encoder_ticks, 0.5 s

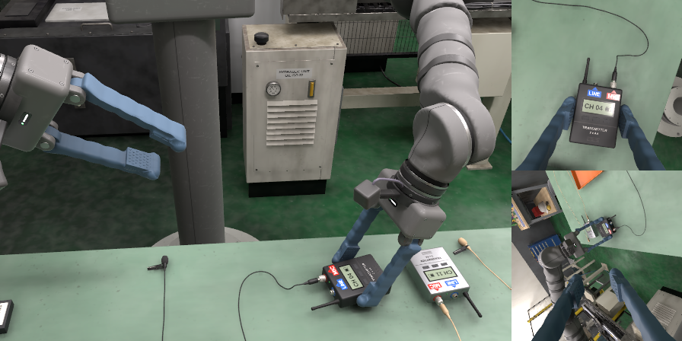R joints 90 17 -74 35 -83 105 -3, 698 -43 1124, -10 81 -58, -21 -58 -78, 40. L joints 84 29 -98 48 -88 79 -89, 709 215 876, 7 -38 -92, -98 -18 0, 63. Camera 1151 -8 1447, -77 12 -62, 15 99 1
3069,2237,1206,2451,1108,3239,2011,40,3000,2374,928,2596,1052,2952,1033,63

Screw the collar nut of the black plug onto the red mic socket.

3069,2237,1206,2451,1108,3239,2011,40,2994,2372,929,2592,1052,2946,1031,92
